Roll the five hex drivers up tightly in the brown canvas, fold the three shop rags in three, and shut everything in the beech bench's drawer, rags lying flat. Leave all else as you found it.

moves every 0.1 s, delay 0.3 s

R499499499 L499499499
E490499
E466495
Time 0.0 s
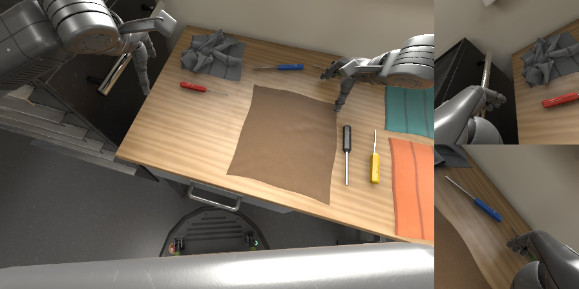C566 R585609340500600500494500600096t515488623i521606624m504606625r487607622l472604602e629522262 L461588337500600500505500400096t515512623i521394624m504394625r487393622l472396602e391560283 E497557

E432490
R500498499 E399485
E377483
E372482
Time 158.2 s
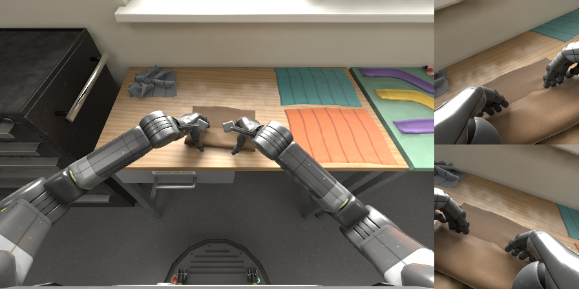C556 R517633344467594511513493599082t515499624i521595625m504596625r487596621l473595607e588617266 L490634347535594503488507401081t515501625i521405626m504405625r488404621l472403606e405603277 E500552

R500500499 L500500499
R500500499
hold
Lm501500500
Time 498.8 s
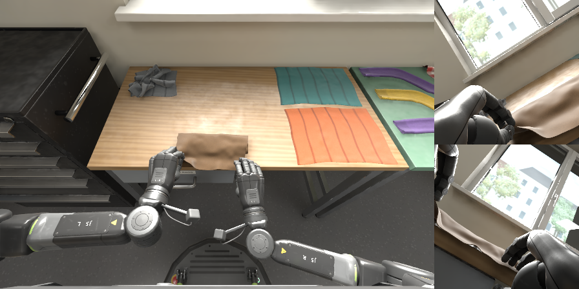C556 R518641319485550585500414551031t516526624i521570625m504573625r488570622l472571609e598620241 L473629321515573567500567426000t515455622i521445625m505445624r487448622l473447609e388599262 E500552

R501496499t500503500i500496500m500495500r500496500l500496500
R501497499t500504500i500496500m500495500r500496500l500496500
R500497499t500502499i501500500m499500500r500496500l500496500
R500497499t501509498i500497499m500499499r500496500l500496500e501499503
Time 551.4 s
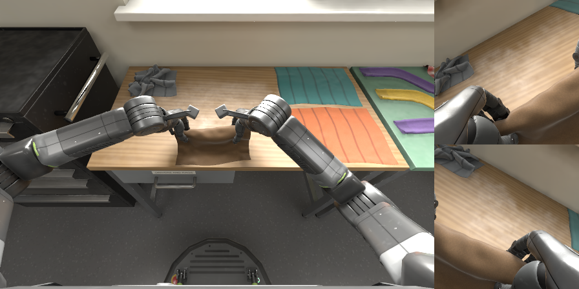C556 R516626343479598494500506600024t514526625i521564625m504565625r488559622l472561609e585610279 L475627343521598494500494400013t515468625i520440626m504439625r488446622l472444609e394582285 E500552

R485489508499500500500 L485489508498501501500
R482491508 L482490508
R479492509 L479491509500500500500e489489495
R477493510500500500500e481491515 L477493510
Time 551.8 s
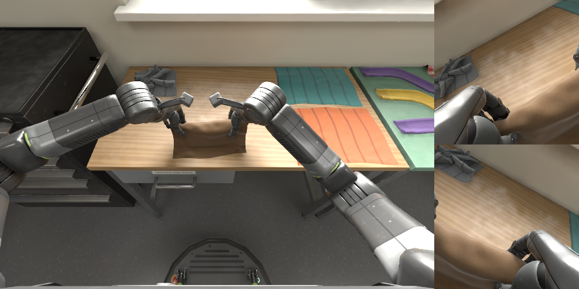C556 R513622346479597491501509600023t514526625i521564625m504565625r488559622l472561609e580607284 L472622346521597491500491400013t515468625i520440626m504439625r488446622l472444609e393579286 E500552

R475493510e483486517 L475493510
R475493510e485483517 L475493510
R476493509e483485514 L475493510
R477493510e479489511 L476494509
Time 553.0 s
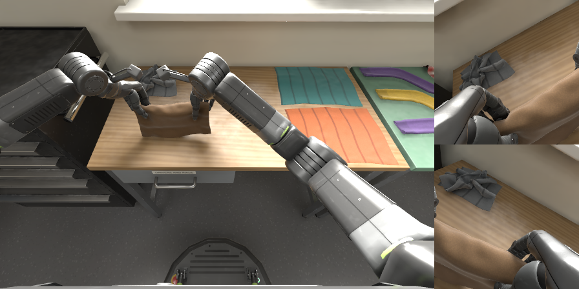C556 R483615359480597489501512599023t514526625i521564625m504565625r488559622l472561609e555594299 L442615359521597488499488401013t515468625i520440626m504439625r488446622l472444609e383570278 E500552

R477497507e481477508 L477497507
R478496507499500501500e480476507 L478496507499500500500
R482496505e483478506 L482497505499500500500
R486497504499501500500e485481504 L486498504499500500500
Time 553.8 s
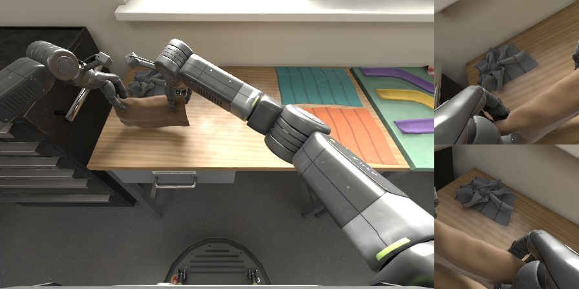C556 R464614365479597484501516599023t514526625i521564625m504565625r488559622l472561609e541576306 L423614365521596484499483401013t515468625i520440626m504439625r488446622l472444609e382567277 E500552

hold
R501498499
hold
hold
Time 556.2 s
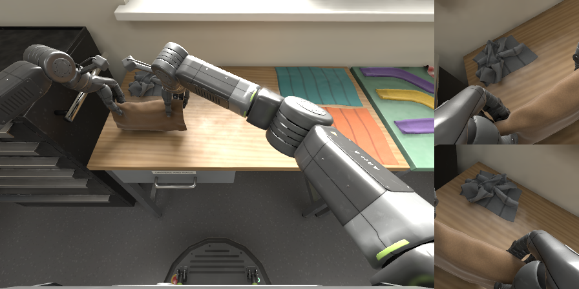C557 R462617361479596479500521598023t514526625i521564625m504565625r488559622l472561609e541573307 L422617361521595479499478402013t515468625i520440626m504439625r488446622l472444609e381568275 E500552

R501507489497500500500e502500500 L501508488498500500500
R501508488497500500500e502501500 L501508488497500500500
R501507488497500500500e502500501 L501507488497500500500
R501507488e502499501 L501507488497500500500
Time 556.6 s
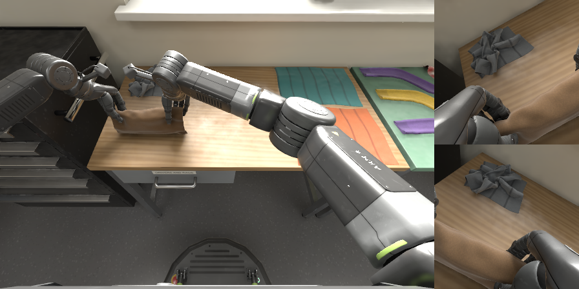C556 R462621357479595475500526597023t514526625i521564625m504565625r488559622l472561609e543573307 L422621357521594475500474403013t515468625i520440626m504439625r488446622l472444609e380569273 E500552

R501507488498500500500e502500500 L501508488
R501507488497500500500e501500500 L501507489498500500500
R501508488497500500500e501500500 L501507488497500500500
R501507489498500500500e502499500 L501507488
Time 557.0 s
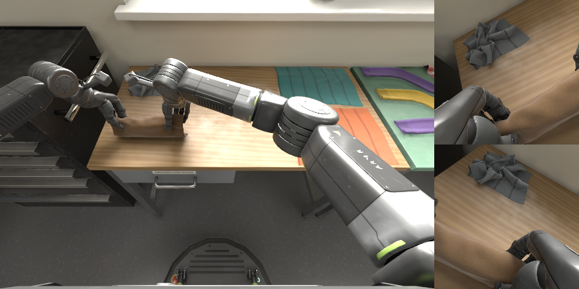C557 R462625351480594471501530595023t514527625i521564625m504565625r488559622l472561609e545573307 L422625351521593471500470405013t515468625i520440626m504439625r488446622l472444609e378569270 E500552

R501506489e502498501 L501506489498500500500
R501505489499500500500e502498501 L501505490
R501504490e501500500 L501504490
R501503491499500501500e501502499 L501503490
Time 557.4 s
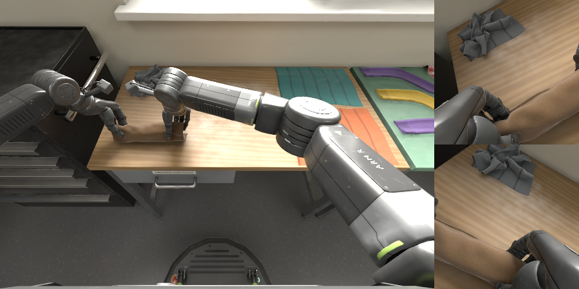C556 R462628347480592468501533594023t514527625i521564625m504565625r488559622l472561609e546573308 L422628347521592468500467406013t515468625i520440626m504439625r488446622l472444609e377570269 E500552

R501503491 L501503491
R501502493 L501502493
R501502495 L501501495
R501501496 L501500496
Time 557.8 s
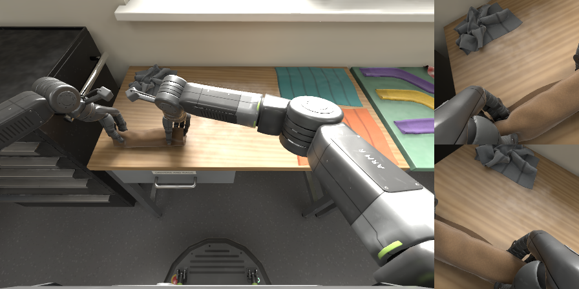C556 R462631343479592466500534594023t514527625i521564625m504565625r488559622l472561609e548574308 L422631343521592467500466406013t515468625i520441625m504439625r488446622l472444609e376570266 E500552

hold
hold
hold
hold
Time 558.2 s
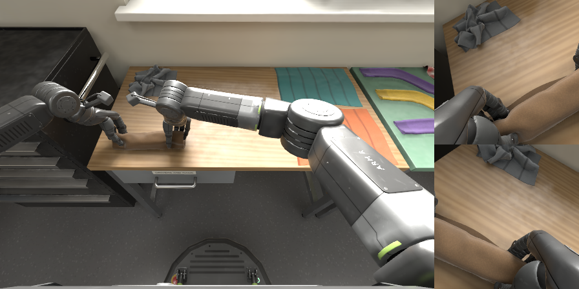C556 R462632341479592466500534594023t514527625i521564625m504565625r488559622l472561609e548574308 L422632341521592467500466406012t515468625i520441625m504439625r488446622l472444609e375570265 E500552

hold
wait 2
R501498499505500500500 L501499500501500500500t500499500
R502497499510500500500t501501500i501500500m500501500r500503500l500503500 L501499502503501500500t500500499i501500500r500497500l500497500
R502497500510500500500t501498500i500504500m500504500r500509500l500509500 L500499502506500500500t500504500i501495500m500496500r500492499l500493500
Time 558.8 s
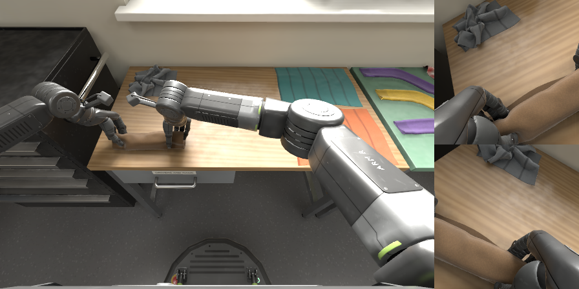C556 R462632341479592466500534594023t514527625i521564625m504565625r488559622l472561609e548575308 L422632341521592467500466406012t515468625i520441625m504439625r488446622l472444609e375570265 E500552

R502498501507500500500t500499500m500503500 L500499502508500500500t500502500i500496500m500498500l500493500
R501499502505500500500t500494500i500508500m500506500r500509500l501510500 L501499502507500500500t500507500i500492500m500493500r500492500l500490500
R501499503505500500500t500499499i500503500m500501500r500503500l501503500 L502499503506500500500t500503500i500497500m500498500r500494500l500494500
R501499503504500500500t500494499i500508500m500506500r500507500l500506500 L501499503506500500500t500508500i500493500m500493501r500491500l500491500
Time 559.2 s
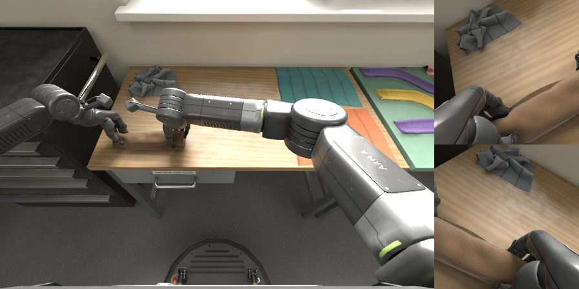C556 R463632342479595478500523597028t515525625i521567625m504568625r488566622l472568609e550574308 L422632343522594473500473404018t515470624i521437625m504437625r488440621l472438609e374570263 E500552

R501499502504500500500t500498500i500503500m500502500r500503500l500502500 L500498502506500500500t500503500i500498500m500498500r500496500l500497500
R501499502504500500500t500494500i500507499m500506500r500506500l500506500 L501499502505500500500t500508500i500493500m500493500r500492500l500493500
R501499502503500500500t500498500i500502500m500503500l500504500 L501499502504500500500t500503500i500498500m500498500r500497500l500498500
R501499502502500500500t500496500i500503500m500506500r500506499l500506500 L501499503503500500500t500508499i500493500m500493500r500493500l501493500
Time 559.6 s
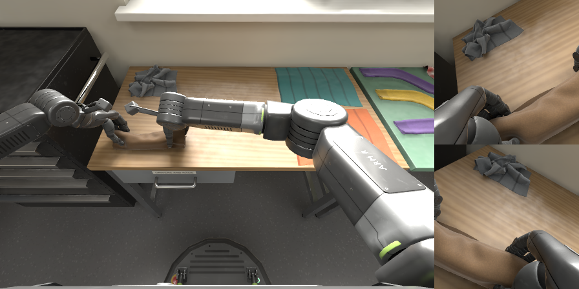C556 R463632344479596484500517599040t515520624i521575626m504573625r488573622l472575609e550575308 L422632345522596482499481402031t515477624i521431625m504431625r488431621l472428609e373570261 E500552

R500499503502500500500i500501500m500503500r500503499l500503500 L501499503503500500500t500504500i500498500m500497500r500498500l501498500
R500499503502500500500t500495500i500503500m500504500r500504500l500504500 L501499503t500507500i500493500m500493500r500494500l500493500
R501499503t500498500i500501500m500502500r500502500l500502500 L501499503502500500500t500501500i500497500m500497500r500497500l500497500
R501499502501500500500t500495500i500504500m500504500r500505500l500504500 L501498503t500504500i500494500m500494500r500493500l500494500
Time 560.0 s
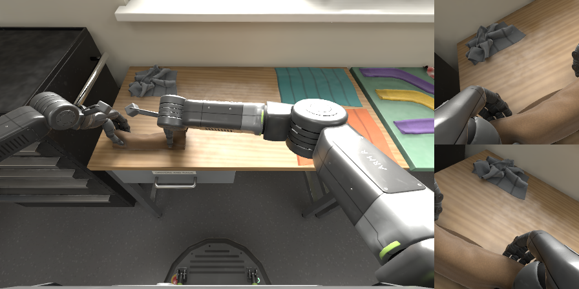C556 R463632345480597487500513599047t515516624i521578625m504578625r488578622l472581610e550575308 L422632346522597486499486401043t515484624i521425625m504426625r488425621l472423609e373570260 E500552

R501498503t500498500i500502500m500502500r500502500l500502500 L501499503t500501500i500497500m500497500r500497500l500497500
R501498503501500500500t500495500i500505500m500505500r500505500l500504500 L501499503501500501500t500506500i500494500m500494500r500494500l501497500
R501499503502500500500t500498500i500502500m500502500r500502500l500502500 L501499503502500501500t500503500i500498500m500498500r500498500l500498500
R501499502t500495500i500505500m500505500r500505500l501503499 L501498503t500507500i500495500m500494500r500494500l501497500
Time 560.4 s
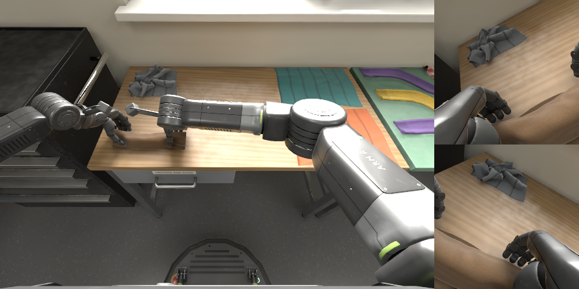C556 R463632346480597489500512599055t515512624i521582625m504582625r488583621l472585610e550575308 L422633348522597488499488401054t515489624i521420626m504420625r488419621l472417610e373570261 E500552

R501499503t500498500i500502500m500502500r500502500 L501498503t500503500i500497500m500497500r500497500l500496500
R501499503t501495500i500505500m500505500r500505500l501503499 L501499503501500500500t500506500i500494500m500494500r500494500
R501499503501500501500l500502500 L501499503t500503500l500496499
L501499501501500500500l500497499
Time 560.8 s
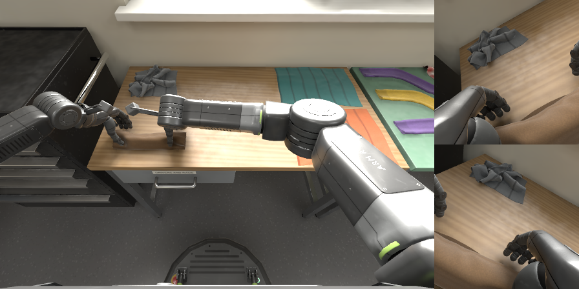C556 R463632348480597490500510600065t515507624i521587625m504587625r488588622l473589609e550574308 L422632350521597490499489401067t515496624i521414626m504413625r488413621l473412609e374571262 E500552

Rt500499500l500502500
Lt500499500
Lt500498500
Rt500501500
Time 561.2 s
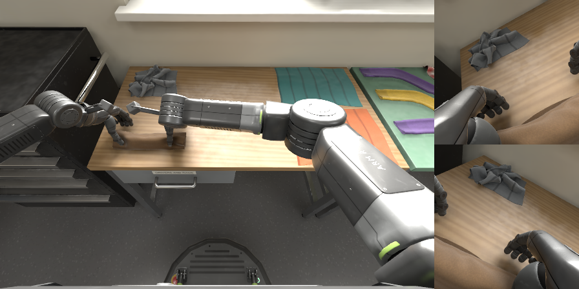C556 R463632349479597491500509600073t515503624i521590625m504590625r488591622l473591609e550575308 L422633351521597491499491400074t515499624i521410626m504410625r488409621l473408608e374571262 E500552

Lt500498500
hold
R501498499 Lt500498501
L501497499
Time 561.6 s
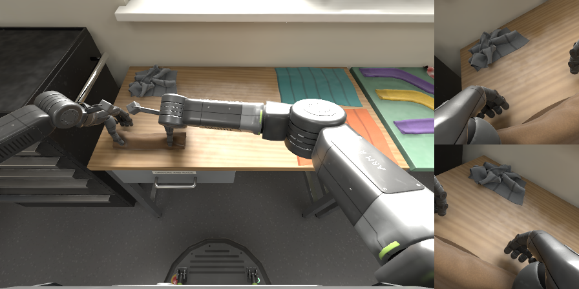C556 R463633349479597491500509600073t515503624i521590625m504590625r488591622l473591609e550575308 L422633351521597491499491400073t515498624i521410626m504410625r488409621l473408608e374571262 E500552

R501496498 L500496498
R501495497 L500495497t500498500
R501493496e500494502 L500493496t500499500
R502490495 L500490495
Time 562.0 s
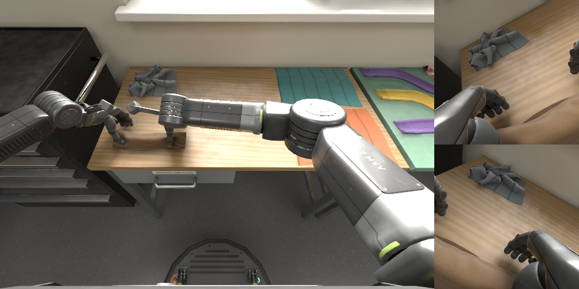C556 R463632349479597491500509600072t515503624i521590625m504590625r488591622l473591609e550574308 L422632350521597491499491400072t515497625i521410626m504410625r488409621l473408608e374571262 E500552

R503488494501500499500 L499488494501500500500t500501500
R503487493 L499486493502500501500
R503484493502500499500 L499484492
R504482493502500499500 L499482492502500501500
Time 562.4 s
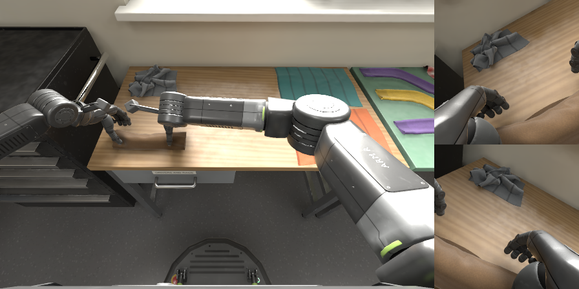C556 R463629348479597491500509600072t515503624i521590625m504590625r488591622l473591609e551573308 L421629349521597491499491400071t515496625i521410626m504410625r488409621l473408608e373570261 E500552

R504482494502500498500 L499482492502500502500
R504484494502500498500 L499483492502500502500
R503486495502500499500 L500486494502500501500
R502490496502500499500 L499490496502500501500
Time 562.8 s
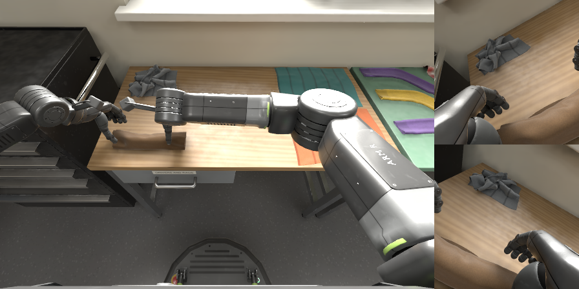C556 R465622345482598494501506600072t515503624i521590625m504590625r488591622l473591609e553569310 L420622346519598494500494400071t515496625i521410626m504410625r488409621l473408608e371566256 E500552

R502494498 L500494497
hold
L501498499
hold
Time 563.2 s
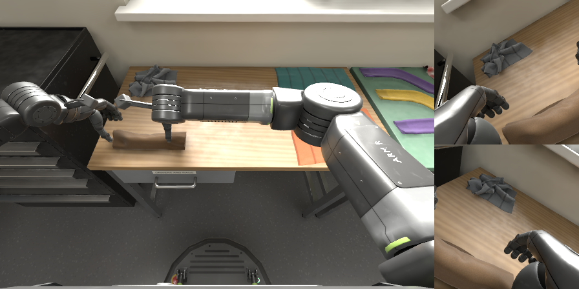C556 R465618344483599497501503600072t515503624i521590625m504590625r488591622l473591609e553567310 L420618344518598497500497400071t515496625i521410626m504410625r488409621l473408608e370564254 E500552

hold
R503497502t500505500i500496500m500496500r500496500l499496501 L503497498t500499500i500503500m500504500r500504500l500504501
R505495507t500510500i500490500m500490500r500490500l499491501 L506494496t500493500i500509500m500510500r500510500l500509501
R510491514t500512500i500488500m500488500r500488500l499490500e506492502 L510490493t500491500i500511500m500512500r500512500l500512501
R514488520t500512500i500488500m500488500r500488500e509489503 L515486490t500491500i500511500m500512500r500512500l500511500
R518485527500499500500t500510500i500489500m500488500r500488500l500493499 L520482488t500491500i500512500m500512500r500512500l500510500
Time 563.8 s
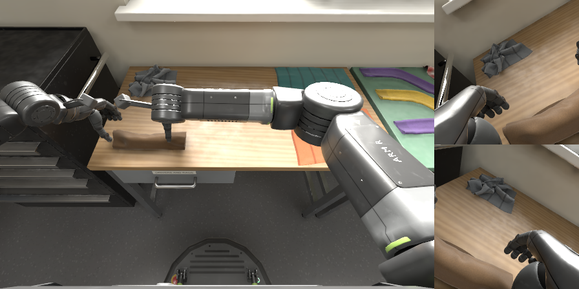C556 R466618344483599497501503600070t515504624i521589625m504589625r488590622l473589609e553567310 L420618344518598496500496400070t515496625i521411626m504411625r488410621l473409609e370564254 E500552

R518484531501498499500t500509500i500495500m500495500r500495500l500496500 L524480487500500501500t500491500i500506500m500505500r500505500l500503500
R516485531502495498500t500502500i500496500m500496500r500496500l500495500 L527480487501500502500t500490500i500505500m500504500r500504500l500503500e502498507
R513489529502492497500t500503500r500498500l500497500 L529481487501500503500t500493498i500506499m500504499l500502500e504498512
R511491528503490496500t500504499i500496499m500497499 L531482487501500504500t500498500i500502500m500502500l500501500
